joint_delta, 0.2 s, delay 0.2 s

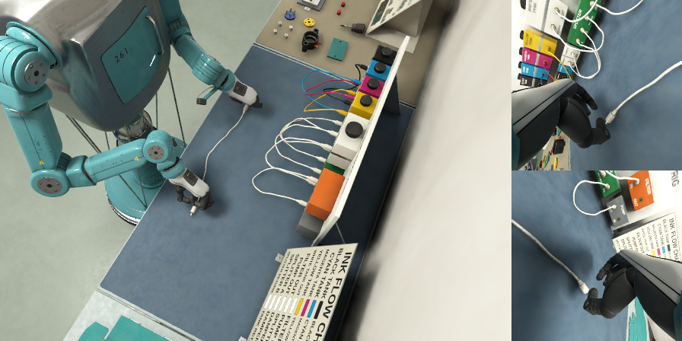R joints 7 24 -31 119 -13 -84 22, 410 -232 32, 4 -38 -93, 99 11 0, 11, tips 18 29 106, 17 65 107, 6 43 74. L joints 5 5 -34 114 -34 -94 26, 389 161 34, -4 37 -93, -99 -12 0, 11, tips 18 -28 106, 17 -65 108, 7 -44 74. Torso joints 392. Base. Camera 685 -530 1088, -14 41 -90, 90 43 6

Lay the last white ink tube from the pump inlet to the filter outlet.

R488489494440478551532499t500499500i499500500m500500500 L520545452441530527588499t500501501i500500500m500500500
